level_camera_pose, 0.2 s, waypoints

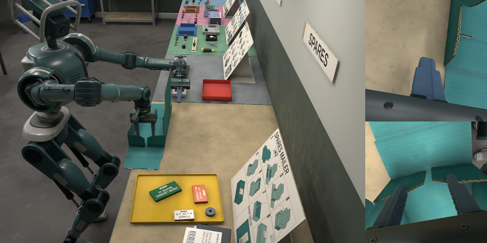R -167 861 1239, 3 100 0, -100 3 7, 58. L -22 888 1593, -5 67 -74, -100 0 7, 0. Base. Camera 944, 0 54 84, 100 0 0
R458715560503600500400503507058 L495722648495567426400500507000 B500500500

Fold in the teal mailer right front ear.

R458718559501600500400502507060 L494722647496567426400501506000
